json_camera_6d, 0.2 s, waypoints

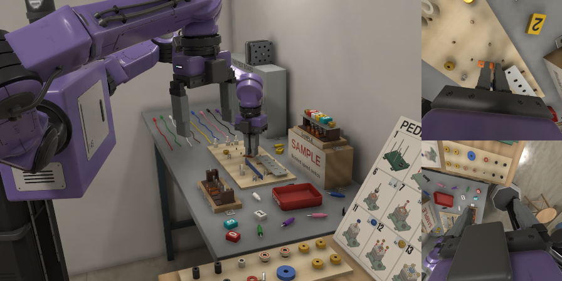R -7 -34 758, 7 94 35, -77 27 -58, 94. L 133 35 1364, 6 94 34, 84 14 -53, 12. Base. Camera 545, -6 -94 -35
{"right": {"position": [-0.007, -0.034, 0.758], "rotation": [0.635, 0.228, -0.738, -0.770, 0.268, -0.579], "gripper": 0.094}, "left": {"position": [0.133, 0.035, 1.364], "rotation": [0.544, -0.320, 0.775, 0.837, 0.140, -0.530], "gripper": 0.012}, "base": [0.000, 0.000, 0.000]}

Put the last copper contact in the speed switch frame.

{"right": {"position": [-0.007, -0.033, 0.758], "rotation": [0.635, 0.228, -0.738, -0.770, 0.268, -0.579], "gripper": 0.094}, "left": {"position": [0.133, 0.035, 1.364], "rotation": [0.544, -0.320, 0.776, 0.837, 0.140, -0.529], "gripper": 0.000}, "base": [0.000, 0.000, 0.000]}
